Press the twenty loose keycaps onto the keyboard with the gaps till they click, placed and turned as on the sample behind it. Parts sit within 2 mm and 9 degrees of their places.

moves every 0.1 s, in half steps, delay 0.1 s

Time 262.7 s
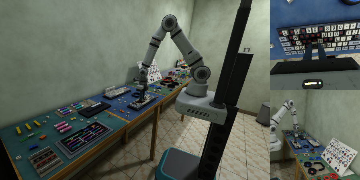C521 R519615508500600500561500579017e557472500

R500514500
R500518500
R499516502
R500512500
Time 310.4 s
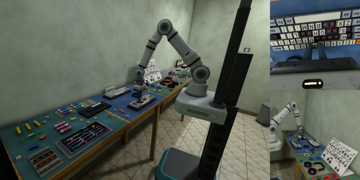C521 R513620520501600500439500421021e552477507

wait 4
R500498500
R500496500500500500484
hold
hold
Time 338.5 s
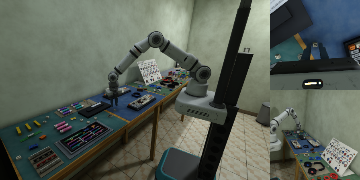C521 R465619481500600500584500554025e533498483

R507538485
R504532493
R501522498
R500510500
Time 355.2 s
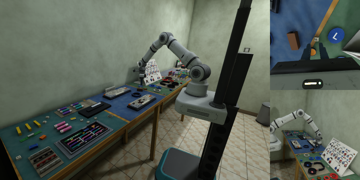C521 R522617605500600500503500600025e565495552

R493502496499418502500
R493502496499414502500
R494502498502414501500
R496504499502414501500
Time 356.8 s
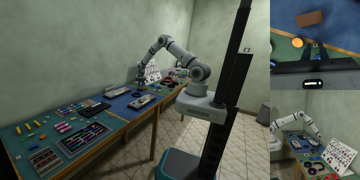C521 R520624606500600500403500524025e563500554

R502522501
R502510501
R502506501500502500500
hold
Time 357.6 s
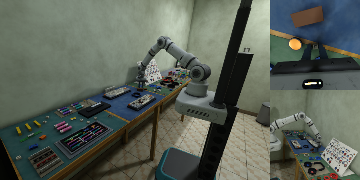C521 R520628606500600501403500525018e562503556

R502504501
R502502507
R504500511
R506498518
R506500521
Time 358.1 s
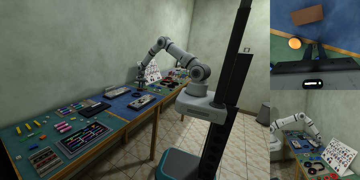C521 R521628607500600500403500525018e562503556

R504502517
R502502510500500500510
R500502506500500500507
hold
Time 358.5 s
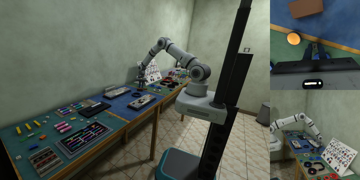C521 R522628611500600500403500525018e563505558

hold
hold
hold
R500502500500500500490
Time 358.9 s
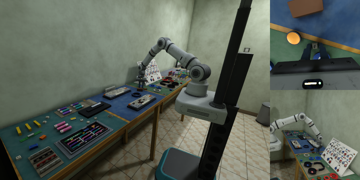C521 R522628611500600500403500525025e563505558

R500504500
hold
hold
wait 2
R501476498500502500491
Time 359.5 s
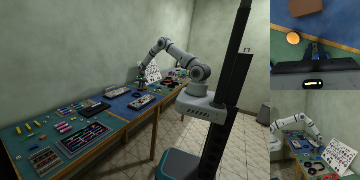C521 R521628611500600500403500525017e563505558

R501448493500506500500
R499420467500518500500
R497416436500532500500
R495442403501550498500
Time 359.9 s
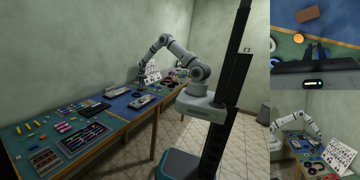C521 R522618608500600500405500531017e565497554

R496478377500564497500
R495498366498570499500
R495500366498574499500
R496498364498574499500
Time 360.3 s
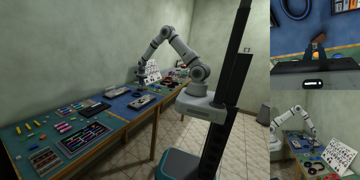C521 R520611581500600501431499572017e564484540

R496500364500574500500
R495500366500574500500
R495500366499576502500
R493500364497576500500
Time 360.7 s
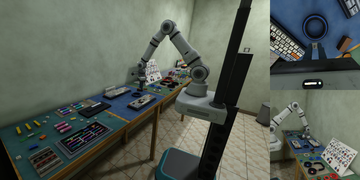C521 R518611552500600501478499598017e562476525

R493500364498574499500
R492500366498574499500
R494502367500572500500
R496514377500562500500
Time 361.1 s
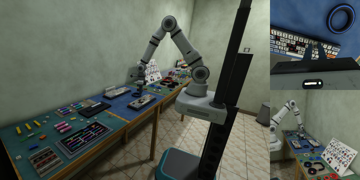C521 R516611524500600501532499595017e560472510

R494528394499550502500
R495542432497532500500
R498544472498516499500
R498528496500506500500
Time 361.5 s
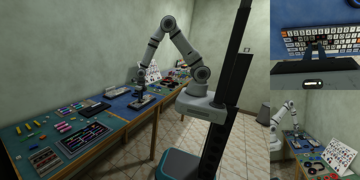C521 R515617505500600500559500581017e554473498

hold
R500500500
hold
R500500500500500500510
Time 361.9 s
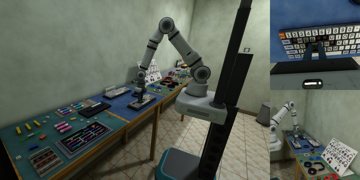C521 R515620505500600500561500580017e552476498

R500500500500500500505
hold
hold
hold
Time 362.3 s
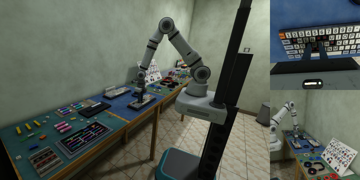C521 R515620505500600500561500580022e552476498

hold
R500498500
R500496500500500500484
R500496500
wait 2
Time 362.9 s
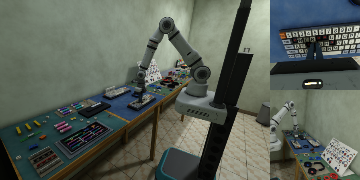C521 R515619505500600500561500580002e552475498

hold
R500508500
R500514500
R500516500
R500520500
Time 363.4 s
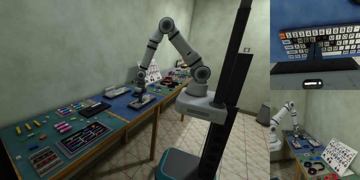C521 R515620505500600500561500580002e552476498

R500522500
R500522500
hold
hold
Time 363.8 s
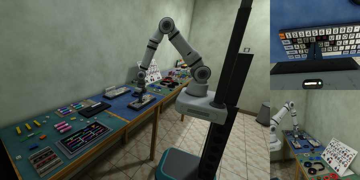C521 R515620505500600501561500580002e551476498

R500496503498500499523
R504472511
R516452543
R532448579499502502500
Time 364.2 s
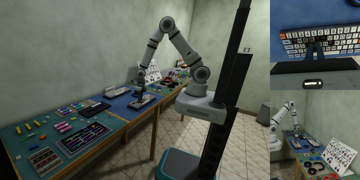C521 R516616507500600500561500580014e554474499

R542470608
R544490620500502500500
R544500623501504498500
R546500624
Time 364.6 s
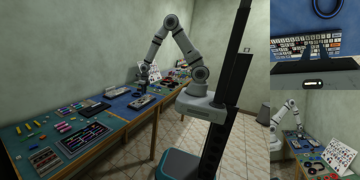C521 R525611529500600499562501579025e563469510

R546500624501504498500
R546500624
R546500624502504501500
R547500626502504501500
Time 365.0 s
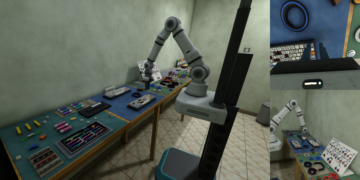C521 R535611555500600499564500577025e569471525

R547500626
R546500624501504498500
R546502624
R544500626501504498500
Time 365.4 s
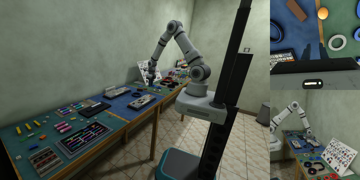C521 R545611581500600499566501575025e576474539

R544500626503504500500
R546500624502504501500
R546500624500504500500
R546500624
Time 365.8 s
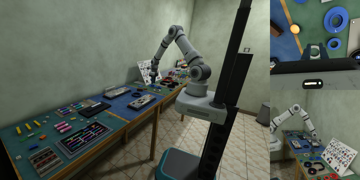C521 R555611608499600499568501573025e583481552

R546502624503504500500
R547500623503504500500
R546500624500504500500
R546500624500504500500
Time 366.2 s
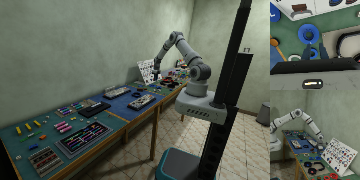C521 R564611631500600500570500571025e589492564

R546502624
R545502622503502500500
R541512615503502500500
R535526600
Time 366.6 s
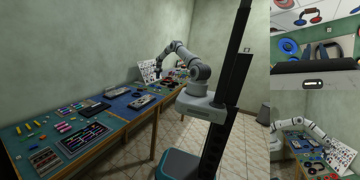C521 R576611660500600499572500570025e595510577

R523538562
R509540526
R499524507
hold
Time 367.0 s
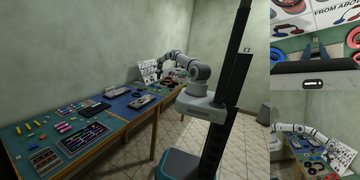C521 R580619671500600500572500569025e598531584

hold
hold
hold
hold
R497516503500502500500
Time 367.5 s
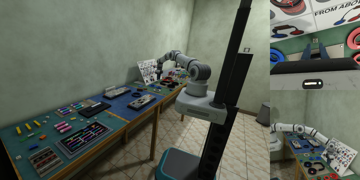C521 R580619671500600500572500569025e598532584

R496532507
R496542507
R498536506
R500522500
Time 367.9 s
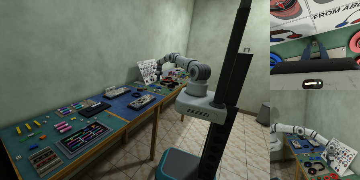C521 R580624672500600500573500569025e598538585

R500510500
R500502500
hold
hold
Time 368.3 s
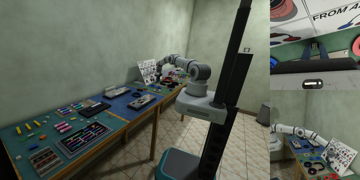C521 R579628672500600500573500569025e597541585

R500502500500500500490
hold
hold
hold
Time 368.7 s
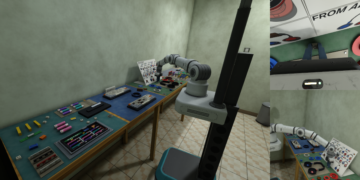C521 R580628672500600501573499569018e597541585

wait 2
R498476499499500502491
R498448493499498502500
R491420474500490500500
R481416446500480500500
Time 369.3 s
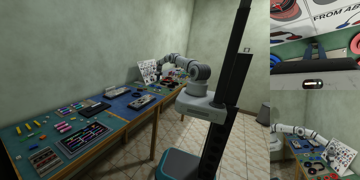C521 R579623672500600500572500569017e598537585

R467440416500468500500
R460474391500456500500
R456496377498444499500
R456500374498434499500
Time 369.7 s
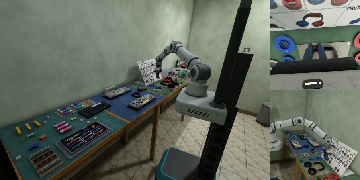C521 R573611656500600501555499583017e594509576

R456500377497430500500
R456500377497428500500
R456500377500426500500
R455500378500424500500
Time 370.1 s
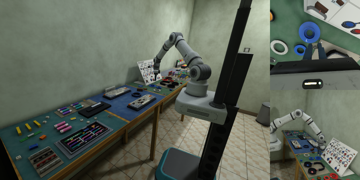C521 R563611630500600500508500600017e588492564

R455500378497426500500
R455500378497426500500
R455500378499426502500
R456500377500426500500
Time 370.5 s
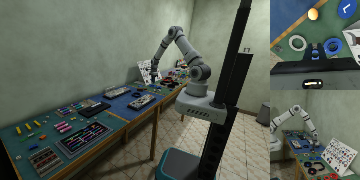C521 R552611604500600500454500589017e582482551

R455500378500426500500
R455500378499426502500
R455500378497426500500
R456500380498426499500
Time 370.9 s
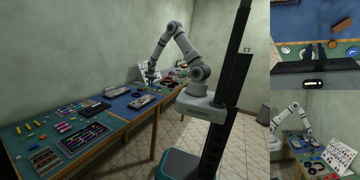C521 R543611582500600501418500558017e575475538

R453498380500426500500
R455500378499426502500
R456500380497426500500
R456500380497426500500
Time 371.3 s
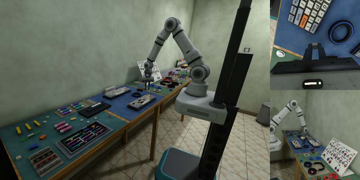C521 R532611553500600501400500500017e569471525

R453498380499426502500
R455498378499428502500
R453500380499436502500
R452504381498446499500
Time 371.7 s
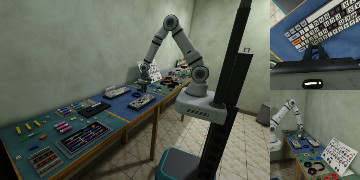C521 R523611531500600501411500453017e562470510

R457516391498458499500
R464530408499470502500
R478542443499482502500
R488542477499492502500
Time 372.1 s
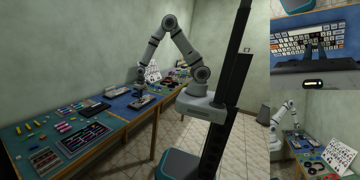C521 R513614505500600501436501423017e555473497

R495526496
hold
hold
hold
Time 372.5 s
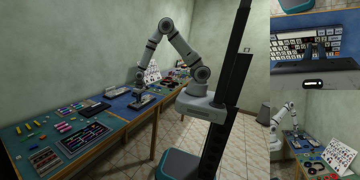C521 R512620501500600500439500420017e551477496

hold
R499500502
hold
hold
hold
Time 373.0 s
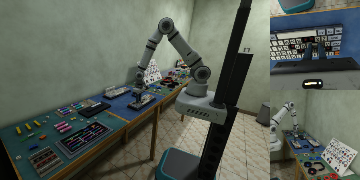C521 R512620502500600500439500421017e551477496

R500500500500500500510
R500500500500500500505
hold
hold
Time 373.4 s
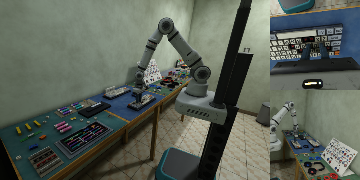C521 R511620502500600500439500421023e550477496

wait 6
R501498498
hold
hold
hold
hold
R500496500500500500484
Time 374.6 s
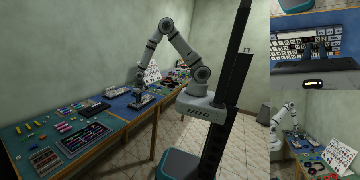C521 R512620502500600500439500421022e551476496

hold
hold
hold
hold
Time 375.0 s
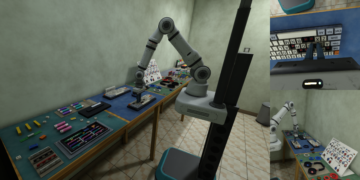C521 R512619502500600500439500421005e551476496

hold
R502502501
R502508501
R500514500
R500514500
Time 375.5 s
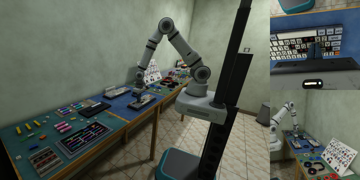C521 R512620502500600500439500421002e551477496

R500516500
R500520500
hold
R500522500
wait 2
R500500500498500499523
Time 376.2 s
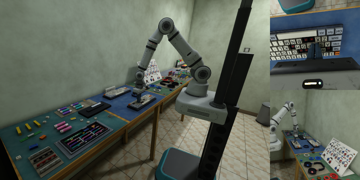C521 R512620502499600500439500421002e550477496

R502474501498502499500
R509434508500510500500
R523408520502518501500
R541418544500524500500
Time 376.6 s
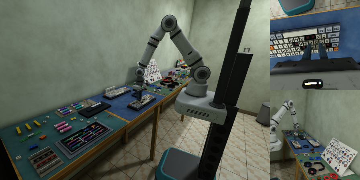C521 R512614502500600500437500423021e555473496

R560442568500528500500
R572464581500530500500
R580476585500530500500
R581484586501530498500
